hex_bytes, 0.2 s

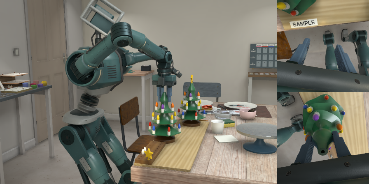R 123 311 1523, 0 100 0, 89 0 -45, 41. L 149 351 1778, 0 100 0, -62 0 -79, 55. Base. Camera 535, 0 18 98, 100 2 0

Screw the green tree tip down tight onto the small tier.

8017FF7E7800800800AD5800800800800800800801800800800
